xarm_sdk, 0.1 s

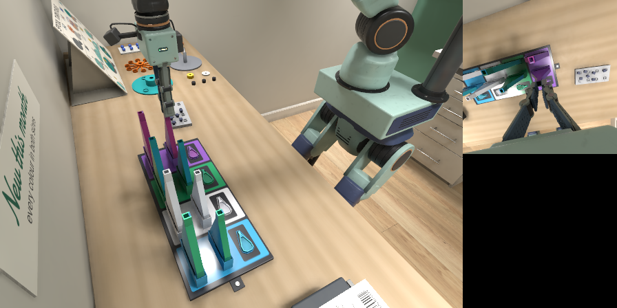R 577 -95 181, 0 4 -100, 0 -100 -4, 10. Base. Camera 699 458 543, -35 -64 -68, -89 45 3
arm.set_servo_cartesian([577.4, -95.4, 181.1, -178.0, 0.0, 0.0])
arm.set_gripper_position(64)
base.move(0.0, 0.0, 0.0)

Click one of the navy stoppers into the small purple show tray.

arm.set_servo_cartesian([577.5, -95.4, 176.1, -178.0, 0.1, -0.1])
arm.set_gripper_position(37)
base.move(-0.2, 0.0, 0.0)
